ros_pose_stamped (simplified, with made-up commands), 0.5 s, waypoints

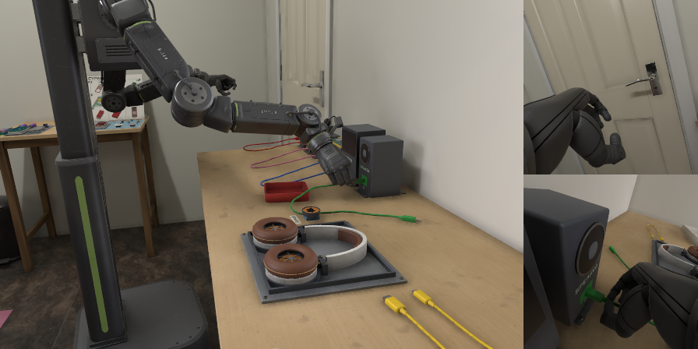R 544 -518 28, 44 -8 -89, -17 -99 0, 0, tips 14 32 91, 16 45 92, 6 36 60, -8 34 53, -18 33 48. L 478 265 207, 62 -24 -74, -76 -42 -50, 12, tips 14 -22 91, 14 -56 92, 6 -36 62, -8 -34 55, -18 -32 50. Base. Camera 15 -1315 343, 33 90 -29, 94 -35 -4
right_pose: {position: {x: 0.5441, y: -0.5183, z: 0.0279}, orientation: {x: 0.969, y: -0.082, z: 0.231, w: 0.019}}
right_gripper: {position: 0.0000}
right_thumb: {thumb_x: 0.0142, thumb_y: 0.0320, thumb_z: 0.0905}
right_index: {index_x: 0.0157, index_y: 0.0446, index_z: 0.0919}
right_middle: {middle_x: 0.0058, middle_y: 0.0365, middle_z: 0.0597}
right_ring: {ring_x: -0.0085, ring_y: 0.0337, ring_z: 0.0534}
right_little: {little_x: -0.0180, little_y: 0.0327, little_z: 0.0481}
left_pose: {position: {x: 0.4778, y: 0.2655, z: 0.2070}, orientation: {x: -0.767, y: 0.533, z: -0.347, w: 0.087}}
left_gripper: {position: 0.0118}
left_thumb: {thumb_x: 0.0141, thumb_y: -0.0221, thumb_z: 0.0908}
left_index: {index_x: 0.0144, index_y: -0.0565, index_z: 0.0917}
left_middle: {middle_x: 0.0057, middle_y: -0.0365, middle_z: 0.0620}
left_ring: {ring_x: -0.0080, ring_y: -0.0337, ring_z: 0.0553}
left_little: {little_x: -0.0180, little_y: -0.0324, little_z: 0.0503}
base: {forward: 0.0000, left: 0.0000, turn_left: 0.000}

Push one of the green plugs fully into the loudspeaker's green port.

right_pose: {position: {x: 0.5539, y: -0.5191, z: 0.0285}, orientation: {x: 0.968, y: -0.081, z: 0.235, w: 0.020}}
right_thumb: {thumb_x: 0.0151, thumb_y: 0.0358, thumb_z: 0.0887}
right_index: {index_x: 0.0166, index_y: 0.0390, index_z: 0.0889}
right_middle: {middle_x: 0.0057, middle_y: 0.0364, middle_z: 0.0590}
right_ring: {ring_x: -0.0085, ring_y: 0.0347, ring_z: 0.0516}
right_little: {little_x: -0.0179, little_y: 0.0331, little_z: 0.0474}
left_pose: {position: {x: 0.4779, y: 0.2654, z: 0.2069}, orientation: {x: -0.767, y: 0.533, z: -0.347, w: 0.086}}
left_gripper: {position: 0.0123}
left_thumb: {thumb_x: 0.0141, thumb_y: -0.0226, thumb_z: 0.0906}
left_index: {index_x: 0.0146, index_y: -0.0567, index_z: 0.0915}
left_middle: {middle_x: 0.0057, middle_y: -0.0365, middle_z: 0.0615}
left_little: {little_x: -0.0178, little_y: -0.0325, little_z: 0.0499}
base: {forward: -0.0001, left: 0.0000, turn_left: -0.001}
